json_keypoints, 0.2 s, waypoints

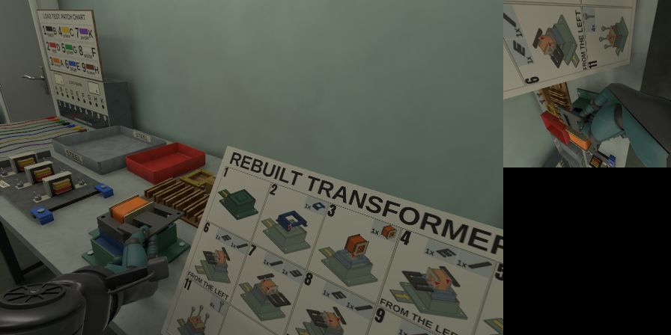R 612 -262 113, 71 69 11, 25 -10 -96, 0, tips 16 40 122, 23 57 122, 8 52 123, -7 29 64, -17 31 57. Base. Camera 416 -563 402, 79 45 -42, 53 -84 8
{"arm": {"points": [526.6, -345.4, 99.1, 609.5, -261.2, 122.5, 614.5, -263.2, 103.2], "thumb": [16.2, 39.7, 122.4], "index": [23.3, 56.7, 121.6], "middle": [8.1, 52.4, 122.6], "ring": [-7.5, 29.1, 64.0], "little": [-17.0, 31.0, 56.5]}, "base": [0.0, 0.0, 0.000]}

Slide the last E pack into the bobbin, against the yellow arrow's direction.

{"arm": {"points": [522.0, -337.8, 94.2, 608.6, -257.5, 117.5, 614.6, -261.0, 98.8], "thumb": [14.8, 65.8, 108.9], "index": [22.1, 49.4, 119.7], "middle": [4.6, 38.9, 115.4], "ring": [-7.7, 29.4, 62.9], "little": [-16.6, 31.1, 57.2]}, "base": [-0.1, -0.1, 0.000]}
